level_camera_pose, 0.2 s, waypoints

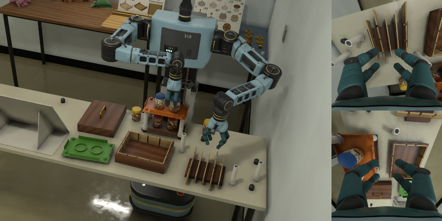R 119 983 1513, 0 100 0, -19 0 -98, 33, tips 19 -25 131, 19 25 131, -19 24 131, -19 -25 131. L 316 1055 1316, 0 100 0, -90 0 43, 34, tips 18 25 131, 19 -25 132, -19 -25 131, -19 25 131. Base. Camera 1247, 5 56 82, 100 -9 0
R530746628500600500481500402033t500500500i500500500m500500500r500500500 L579764579500600500410500543034t500500500i500500500m500500500r500500500 B500500500

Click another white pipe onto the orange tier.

R540763618500600500481500402033 L599769569500600500410500543035i500499500 B501500500
